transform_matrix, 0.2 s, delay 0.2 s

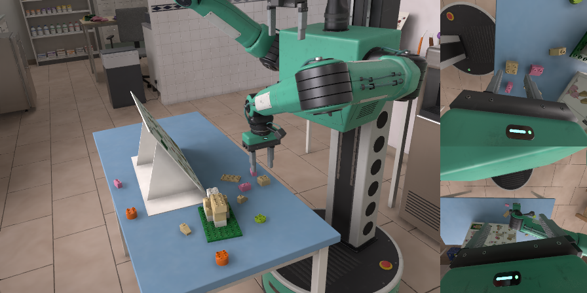R 260 -5 467, 0 0 -100, 0 100 0, 110. L 356 -7 67, 0 0 -100, 98 -22 0, 48. Base. Camera 1025 807 645, -48 -76 -43, -83 56 -6
right matrix: -1.000 0.001 -0.002 0.260 0.001 1.000 -0.001 -0.005 0.002 -0.001 -1.000 0.467; gripper: 0.110
left matrix: 0.218 0.976 -0.003 0.356 0.976 -0.218 0.000 -0.007 -0.001 -0.003 -1.000 0.067; gripper: 0.048
base: 0.000 0.000 0.000

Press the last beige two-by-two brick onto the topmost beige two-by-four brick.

right matrix: -1.000 0.001 -0.002 0.260 0.001 1.000 -0.002 -0.005 0.002 -0.002 -1.000 0.467
left matrix: 0.209 0.978 -0.012 0.353 0.978 -0.209 0.004 -0.007 0.001 -0.012 -1.000 0.057
